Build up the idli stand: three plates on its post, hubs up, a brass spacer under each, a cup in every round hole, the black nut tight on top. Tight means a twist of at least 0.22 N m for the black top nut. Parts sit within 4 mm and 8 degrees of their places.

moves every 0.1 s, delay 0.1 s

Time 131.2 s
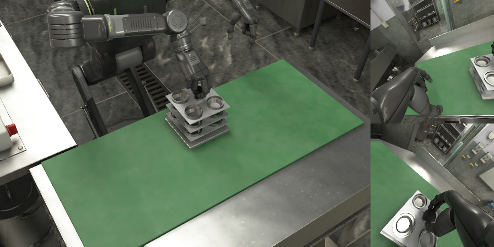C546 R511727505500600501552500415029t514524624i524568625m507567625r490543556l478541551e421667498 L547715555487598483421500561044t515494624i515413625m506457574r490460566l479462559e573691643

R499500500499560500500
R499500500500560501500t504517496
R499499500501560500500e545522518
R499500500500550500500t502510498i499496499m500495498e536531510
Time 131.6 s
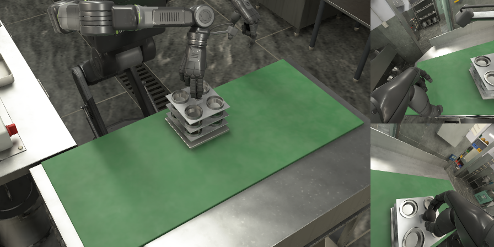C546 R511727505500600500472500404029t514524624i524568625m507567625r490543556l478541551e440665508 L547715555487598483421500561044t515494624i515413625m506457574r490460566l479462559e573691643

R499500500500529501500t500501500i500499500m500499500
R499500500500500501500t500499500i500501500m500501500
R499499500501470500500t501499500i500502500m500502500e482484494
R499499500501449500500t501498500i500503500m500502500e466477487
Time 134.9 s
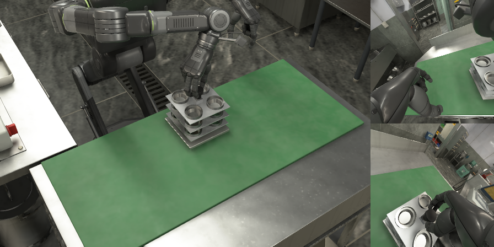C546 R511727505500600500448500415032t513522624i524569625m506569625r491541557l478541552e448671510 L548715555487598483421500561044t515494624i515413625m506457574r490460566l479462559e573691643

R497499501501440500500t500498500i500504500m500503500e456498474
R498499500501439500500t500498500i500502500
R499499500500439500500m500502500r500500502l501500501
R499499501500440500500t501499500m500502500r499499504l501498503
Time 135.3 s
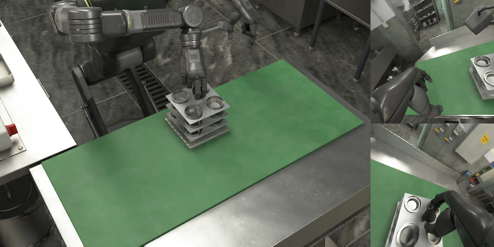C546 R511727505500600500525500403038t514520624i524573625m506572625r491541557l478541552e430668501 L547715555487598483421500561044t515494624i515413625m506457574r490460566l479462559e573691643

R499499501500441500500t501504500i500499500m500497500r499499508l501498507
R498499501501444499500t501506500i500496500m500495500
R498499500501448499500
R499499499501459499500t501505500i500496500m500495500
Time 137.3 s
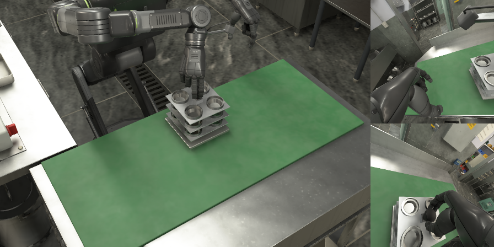C546 R511727505500600500482500402029t513525624i524568625m506568625r490541557l479541552e440669506 L547715555487598483421500561044t515494624i515413625m506457574r490460566l479462559e573691643

R499499500500528501500t500501500i500499500m500499500r500499500l500500501
R498499499500500500500t500499500i500501500m500501500r500499501l500499501
R498498499500470500500t501498500i500501500e481485493
R498499500500449500500t501498500i500503500m500502500
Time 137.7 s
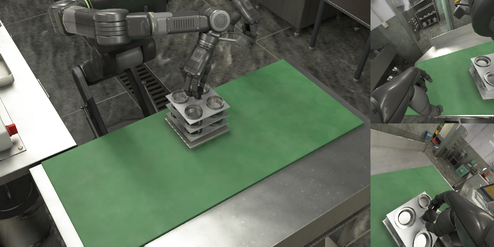C546 R511727505500600500443500418031t512523624i524569625m506569625r490541557l478541552e448673510 L548715555487598483421500561044t515494624i515413625m506457574r490460566l479462559e573691643

R498499501500441501500t500498500i500503500m500503500
R498499501501439500500t500498500
R498499500501439500500m500502500
R498499500500439500500t501499500i500501500m500502500r500500503l500500502
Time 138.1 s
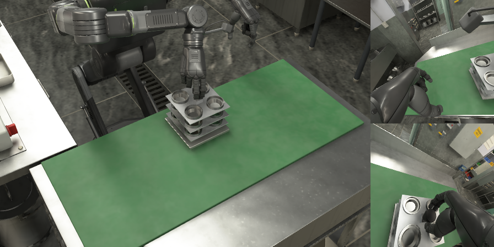C546 R511727505500600500515500401037t513520624i524572625m506572625r490541557l478541552e433669502 L547715555487598483421500561044t515494624i515413625m506457574r490460566l479462559e573691643

R499499501500440500500i500502500l501498503
R499499501500442499500t502506500i500496500m500495500r500499508l501498507
R499499500501446499500t501506500i500496500l501499506
R498499500501452499500
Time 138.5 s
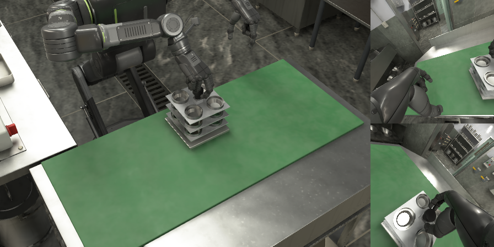C546 R511727505499600499583500444037t514520624i524573625m506573625r490540561l479539555e415676493 L547715555487598483421500561044t515494624i515413625m506457574r490460566l479461559e573691643

R499499499501468499500t501500500i500501500m500499500
Rt500506499i499498500m500497499
R499499501500497499500t500512497i499494499m500494498r500500497l500500497
Rt500510497i499496499m500496498l501500497
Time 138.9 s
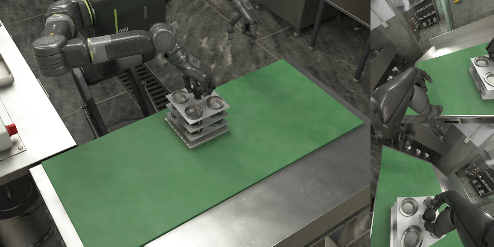C546 R511727505500600500599500487032t516523625i524570625m506569626r490540566l479539559e410683490 L547715555487598483421500561044t515494624i515413625m506457574r490460566l479462559e573691643

Rt500511497i500496499m500495498
Rt500511497i500496499r500500497l501501497
R499498500500502500500t500512497i500495499m500494498
R499498501500518500500r500500497
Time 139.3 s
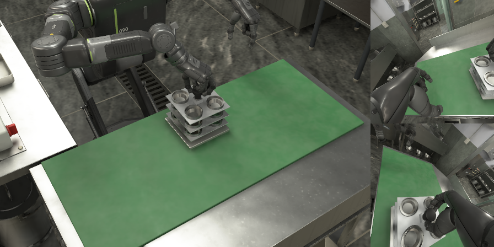C546 R511727505500600500599500486029t515525624i524569625m506568625r491540561l479540555e410683490 L547715555487598483421500561044t515494624i515413625m506457574r490460566l479462559e573691643

R499499501500536501500t500513497r500500497l500500498e513485506
R499499501500549500500i499495499l500500498
R499499501500555500500t502513497i499494499m500493498r499501498l500500498
R499499500500558500500t503515497r499501498l500501498
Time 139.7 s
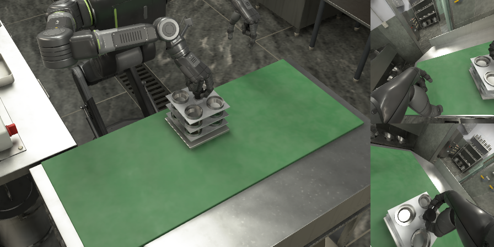C546 R511727505500600500580500441029t513525624i524569625m506568625r491540559l479540553e414678492 L547715555487598483421500561044t515494624i515413625m506457574r490460566l479462559e573691643

R499499500500560500500t503516496i499493498m499492497
R499498500499561500500r500501499l500501499
R499498500499561501500t504517496r500502499
R499498500500560501500i499494499m500493498
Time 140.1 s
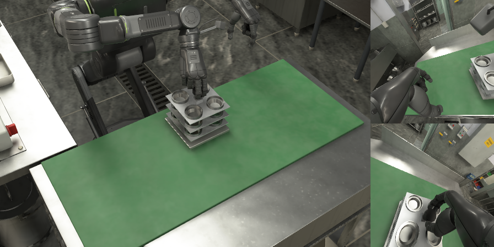C546 R511727505501600500500500400028t513525624i524568625m506567625r490541557l479541551e436671502 L548715555487598483421500561044t515494624i515413625m506457574r490460566l479461559e573691643

R499499499500560500500
R499498499500548500500t502509498i499497499m500497499
R499498499500527501500t500499500i500500499m500500499r500499500
R499499499500497501500i500501500m500501500
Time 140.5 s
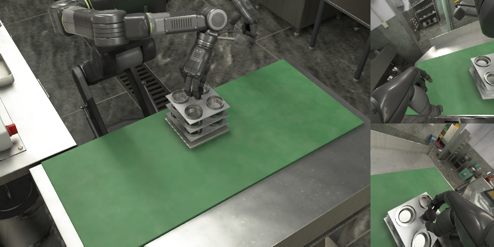C546 R511727505500600500441500419030t512524624i524568625m506568625r490542556l478541551e449674510 L548715555487598483421500561044t515494624i515413625m506457574r490460566l479462559e573691643

R498499499500467500500t501498500i500502500m500501500e479478495
R498499500500448500500t501499500i500503500m500502500e464473488
R497498501500441500500t500498500i500503500m500503500
R497499501501439500500
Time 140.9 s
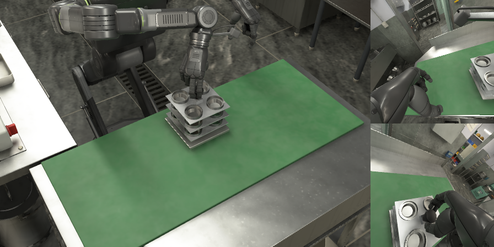C546 R511727505500600499485499401035t513521624i524571625m506570625r490541556l478541551e442668508 L547715555487598483421500561044t515494624i515413625m506457574r490460566l479461559e573691643

R498499500501439500500
R499500500500439500500t501499500m500502500r500499504l500498502
R499500501500439500500i500501500l500498505e455518478
R499499501500442500500t502506500i500497500m501496500r500499509l500498508
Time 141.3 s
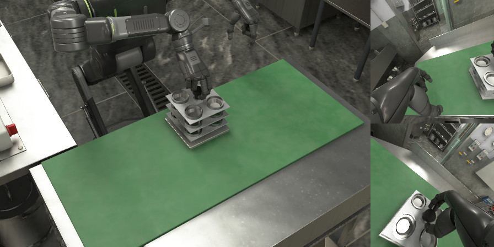C546 R511727505499600500564500423038t513520624i524572625m506573625r490540558l478540552e423670497 L547715555487598483421500561044t515494624i515413625m506457574r490460566l479462559e573691643

R499498500501447499500t501505500
R499499500501453499500t501505500
R499499499501470499500t500499500i500497501m500501500
R499499499500487499500t500502500i499501501m500499500
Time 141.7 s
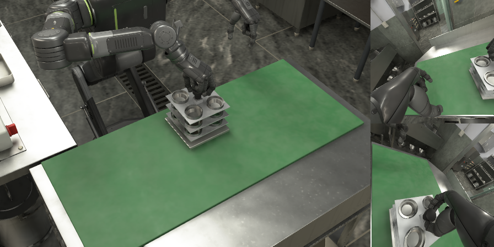C546 R511727505500600500599500485032t515523624i524570625m507570625r490540566l478539559e410680491 L547715555487598483421500561044t515494624i515413625m506457574r490460566l479462559e573691643

Rt500508499i499498500m500496499r500501498l501500499
Rt501511498r500500497l501501497
Rt500508498
R499499500501511500500t501509498i500497499m499496499r500500497l501500497
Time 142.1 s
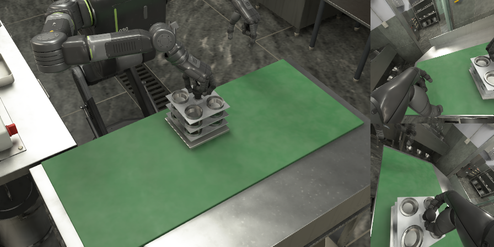C546 R511727505500600499599500487030t515524624i523570625m507569625r490540563l479540557e410681490 L547715555487598483421500561044t515494624i515413625m506457574r490460566l479462559e573691643

R499499500501528500500t501511498i500495499m499495499r500500497l500500498
R499499501500542500500l500500498e516480509
R499499501499551500500t501512498i499494499m500494499r500500497l500500498
R499499501500557500500t501514497m500493498l500501498
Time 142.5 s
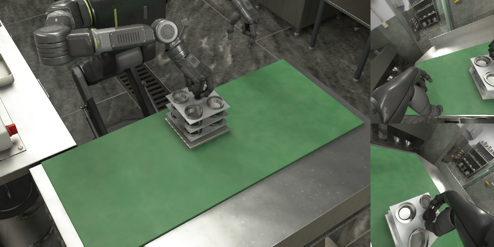C546 R511727505500600500586500449029t515525624i524569625m506568625r490540561l479540555e412676492 L547715555487598483421500561044t515494624i515413625m506457574r490460566l479462559e573691643

R499499500500560500500t502516496i499493498r500501497l500501498
R499499500500561500500t503517495i499492498m500492497l500501498
R499499500499561501500i499493498l500501498
R499499500499560501500t504518495r499501499e550496529
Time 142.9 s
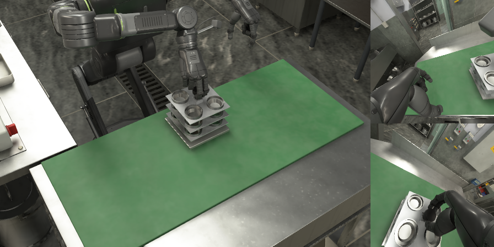C546 R511727505501600501521501402028t514525624i524568625m506568625r491541558l478541552e429669500 L547715555487598483421500561044t515494624i515413625m506457574r490460566l479461559e573691643

R499499499500560500500r499501499l500501499
R499498499500556500500t503514497i499495499m500494498r500501499e541515521
R499499499500537501500t501505499i500498499m500498499r501500500
R499499499500514501500t500499500i500501500m500501500r501499501l500499500
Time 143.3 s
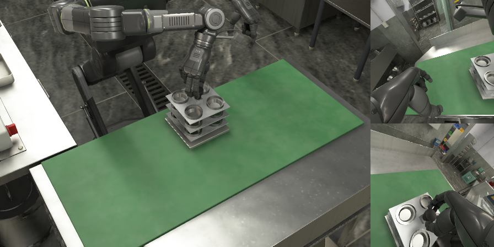C546 R511727505500600500446500416029t513524624i524568625m506568625r490542557l478542551e446670510 L547715555487598483421500561044t515494624i515413625m506457574r490460566l479462559e573691643

R499499499500481500500t501499500i500502500m500501500r500499501e488489497
R498499500500456500500t502499500i500503500m500502500e472481489
R497499500500443500500t501498500i500503500m500502500
R498499501501440500500t500498500i500503500m500504500
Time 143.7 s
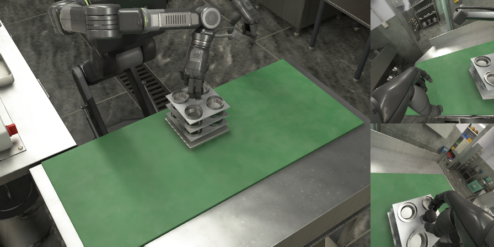C546 R511727505500600499485499401035t514521624i524571625m506570625r491541557l478541551e439667507 L547715555487598483421500561044t515494624i515413625m506457574r490460566l479461559e573691643

R498499501501439500500t499498500m500503500e452508471
R499499501500440500500l501500501
R499499501500440500500t500499500i500501500m500501500r500500503l501499503
R499499501500440500500t501504500i500499500m500497500r500500509l501498508
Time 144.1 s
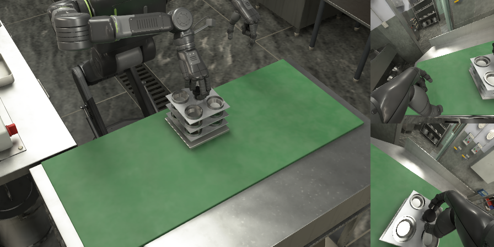C546 R511727505499600500563500423039t513519624i524573625m506573625r490541558l478541552e421671496 L547715555487598483421500561044t515494624i515413625m506457574r490460566l479461559e573691643

R498499500501444499500t502506500i500496500m500495500
R498499500501449499500t501506500
R499498500500461499500t501505500i500496500m500495500
R500498500500479499500t500502499i499500500m500499499
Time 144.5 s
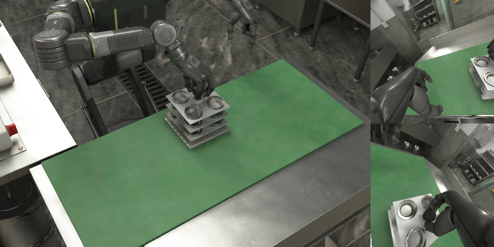C546 R511727505499600499597501476031t515524625i524570625m506569625r491541566l479539559e411679491 L547715555487598483421500561044t515494624i515413625m506457574r490460566l479461559e573691643

Rt500509498i499497500m500496499r500500498l500500499
Rt500515496i499495499m500495498r500500497l500500497
Rt500512497i500496499l501500497
R499499500500503499500t500513497i500495499r499500497
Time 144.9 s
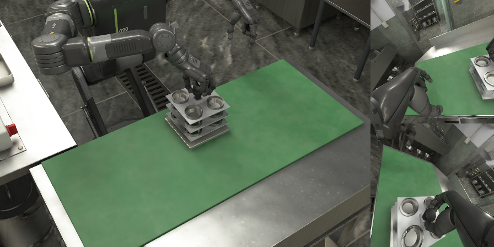C546 R511727505500600499599500487029t516525624i524569625m506568625r491541564l479539557e410682490 L547715555487598483421500561044t515494624i515413625m506457574r490460566l479461559e573691643

R499499500500519500500r499500497l501501497
R499499501500536500500i499495499m500494498e513489505
R499499501500548500500r500500497
R499499501500554500500t501513497r500501497l500500498
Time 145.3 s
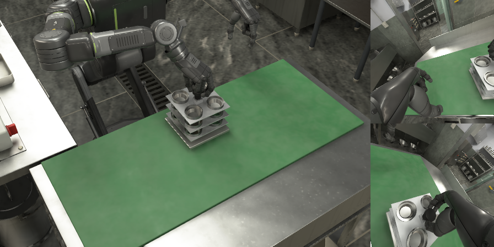C546 R511727505500600500586500448029t514525624i524569625m506568625r490540561l479540554e414678492 L547715555487598483421500561044t515494624i515413625m506457574r490460566l479462559e573691643

R499499500500558500500t502515497i499494499m500493498l500500498
R499499500500560500500t502517496m500492498r500501497
R499499500500560500500i499493499l500501499e550483528
R499499500500560501500t503518495r500501498l500501499
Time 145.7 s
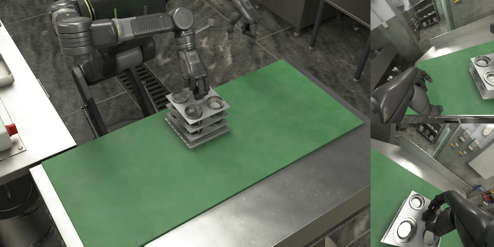C546 R511727505501600501531500405029t513525624i524568625m506568625r490541558l479540552e427673497 L547715555487598483421500561044t515494624i515413625m506457574r490460566l479462559e573691643

R499499499500561501500m500492497e548504526
R499499499500560501500
R498499500500548501500t502509498i500497499m500496499
R498499500500526501500t501500500i500501500m500500501r500499500
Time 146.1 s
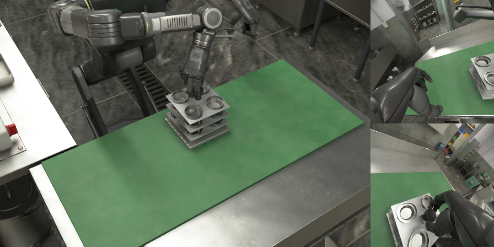C546 R511727505500600500452500412028t513525624i524568625m506568625r490542557l478541551e445673507 L547715555487598483421500561044t515494624i515413625m506457574r490460566l479462559e573691643

R498499499500497500500t500499500m500501500
R499499499500467500500t501499500i500502500m500502500e480481494
R498499500500448500500t501499500i500503500m500502499e465474488
R497499501500441500500t500498500i500503500m500503500
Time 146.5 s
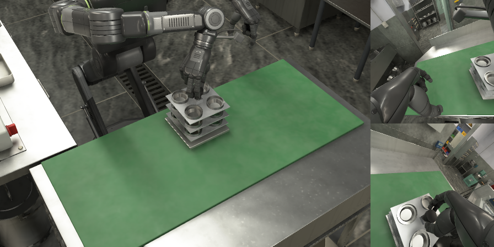C546 R511727505500600499475500403034t513521624i524570625m506570625r490541557l478541551e442668507 L547715555487598483421500561044t515494624i515413625m506457574r490460566l479461559e573691643

R497500501501440500500t500497500i500504500m500504500
R498499500501439500500m500503500
R499499500500440500500m500502500r500500502l500500503 L499499500
R499499501500439500500t501500500r500499506l500499503e455518478
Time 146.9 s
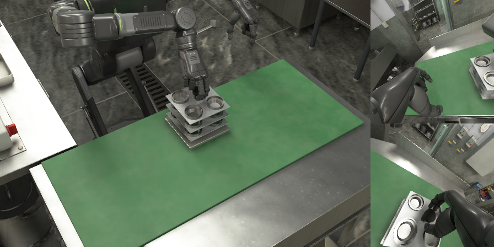C546 R511727505500600500555500416040t513519624i524574625m506574625r490541557l478541552e423670497 L547715555487598483421500561044t515494624i515413625m506457574r490460566l479462559e573691643

R499499501500441500500t502506500i500495500m500495500r500499509l501498508
R498499501500446499500
R499499500501453499500i500495500m500495500
R499499499501470499500t500505500i500495500m500495500
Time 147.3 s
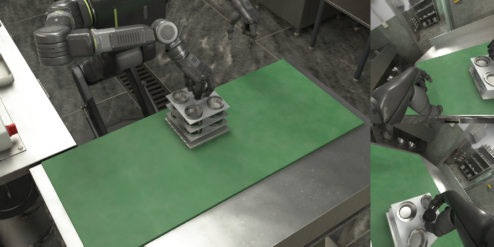C546 R511727505499600499595500469032t515523624i524570625m506570625r490540566l479539559e412676492 L547715555487598483421500561044t515494624i515413625m506457574r490460566l479461559e573691643

Rt500503499i499498499m500498499
Rt500510498i499495499m500496499r500500498l500501498
Rt501517495i499493498m500494497r500500497l501500497
Rt501518495i499492498
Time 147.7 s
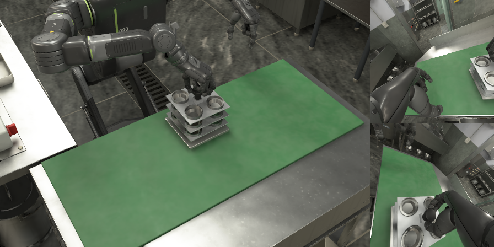C546 R511727505500600500599500487029t515524624i524569625m506568625r490540565l479539558e410681490 L547715555487598483421500561044t515494624i515413625m506457574r490460566l479462559e573691643

R499499501500510500500i499491498m500492497r500500497l501500497
R499499501500527500500r500500497
R499499501500542500500l500500497
R499499501500552500500r500500497l500500498
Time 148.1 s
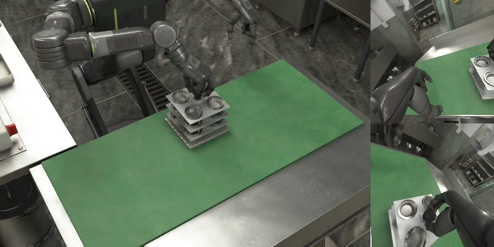C546 R511727505500600500593500464029t514525624i524569625m506568625r490540561l480539555e411679491 L547715555487598483421500561044t515494624i515413625m506457574r490460566l479461559e573691643

R499499501500557500500
R499499500499560500500r500501497l500501498
R499499500499560500500
R499499500499560500500
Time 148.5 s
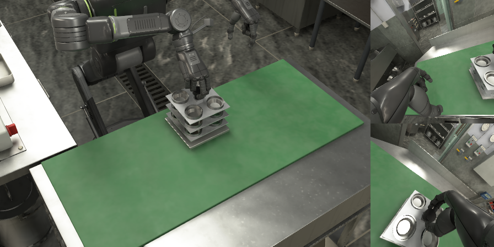C546 R511727505500600500541500409029t514525624i524568625m506568625r490540558l479540553e424669498 L547715555487598483421500561044t515494624i515413625m506457574r490460566l479461559e573691643

R499499500500560501500t503518496m500493498r499501498l500501499
R499499499500560501500
R499499499500557500500t503514497i499494499m500495498r500501499e541516521
R499499500500538500500t501505499i500498499m500498499r500500501
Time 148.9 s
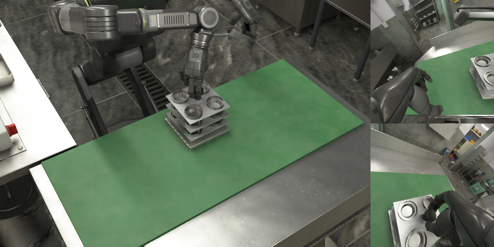C546 R511727505500600500461500408029t513524624i524568625m506568625r490541557l479541552e443669508 L547715555487598483421500561044t515494624i515413625m506457574r490460566l479461559e573691643

R498499500500513500500t501500500i500501500m500501500r501499501l500499501
R498499500500480500500t501499500i500502500m500501500e489490496
R498499500500456500500t501498500i500502500m500502500e472481489
R498499500501443501500t501498500i500503500m500502500
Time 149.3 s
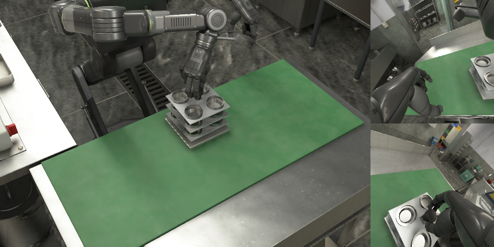C546 R511727505501600499457500410032t513522624i524569625m506569625r491541558l478540552e447671510 L548715555487598483421500561044t515494624i515413625m506457574r490460566l479461559e573691643

R498499500501441501500t500497500i500503500m500503500e457500474
R499498500500440500500i500503500
R498499501500440499500t501499500m500502500r500500502l501500502
R498500501500440500500m500502500r499500504l500500502
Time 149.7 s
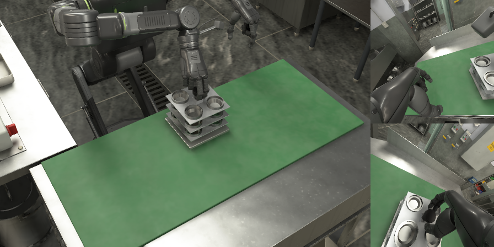C546 R511727505500600500537500407038t513519624i524573625m506572625r491540558l478540552e430668501 L547715555487598483421500561044t515494624i515413625m506457574r490460566l479461559e573691643

R498499501501440500500t502504500i500498500m500497500r499500508l500499507
R499499500501444499500t501506500i500496500m500495500l500499506
R499499500501449499500t501505500i500496500
R499499500500462499500t501504500i500496500m500495500
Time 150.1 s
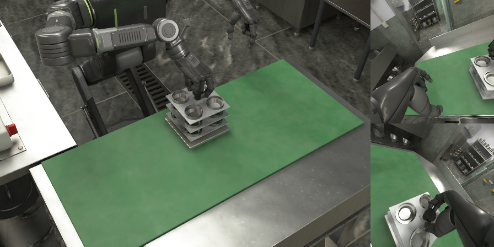C546 R511727505499600500592500461032t515523624i524571625m506570625r490540565l478539559e413677492 L547715555487598483421500561044t515494624i515413625m506457574r490460566l479462559e573691643

R499499500501479499500t500502500i499499500m500499500
Rt500509498i499496499m500496498r500500498l501501498
Rt500516496i499493498m500494497r500500497
Rt501517495i499492498m500493497l501500497
